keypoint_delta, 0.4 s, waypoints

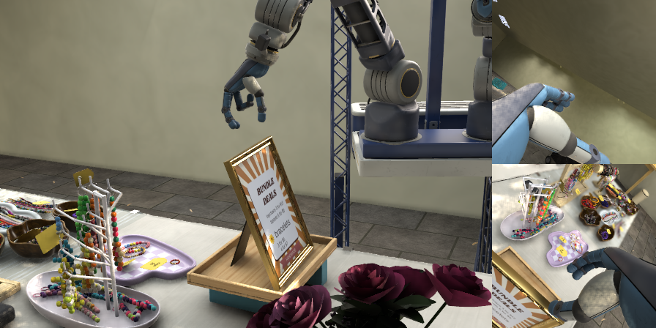R -6 241 1122, 17 95 -25, -89 26 38, 44, tips 13 11 104, 20 68 105, 5 67 105, -9 34 56. L 389 2 1095, -89 -15 -43, -46 34 82, 81, tips 13 10 103, 18 -89 104, 3 -89 105, -11 -90 102. Camera 583, -1 28 96, 100 4 0

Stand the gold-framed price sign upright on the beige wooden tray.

R525494568507492487493495472t500500500i500500500m500499500r500500501 L500500500501500499501500499
